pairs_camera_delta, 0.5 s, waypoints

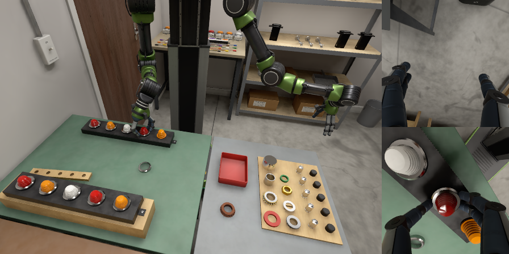R -241 21 1071, -1 77 64, 72 -44 54, 47, tips 0 -32 144, 12 33 146, -12 32 146. L 706 -17 1139, -3 76 65, -1 -65 76, 126, tips 0 75 145, 12 -74 147, -12 -74 147. Camera 761, 3 -76 -65

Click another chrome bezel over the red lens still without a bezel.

R: position x=+0 y=-2 z=-3 rotation rx=+0.5 ry=+0.0 rz=+0.1 grip=-15 thumb thumb_x=+0 thumb_y=+23 thumb_z=-6 index index_x=+0 index_y=-19 index_z=-3 middle middle_x=+0 middle_y=-19 middle_z=-4 | L: position x=-1 y=+1 z=-2 rotation rx=+0.2 ry=+0.1 rz=+0.0
